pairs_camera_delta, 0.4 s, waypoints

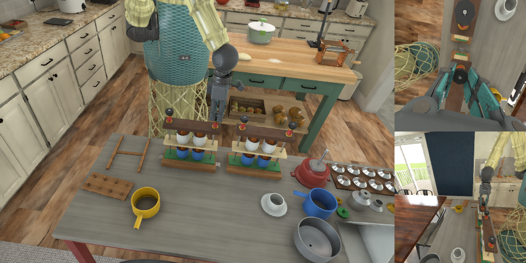R 78 -68 903, -6 75 66, -23 64 -74, 29. Camera 1674, 7 -75 -66

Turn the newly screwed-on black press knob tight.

position x=+0 y=+0 z=+1 rotation rx=-1.9 ry=+19.6 rz=+18.2 grip=-6
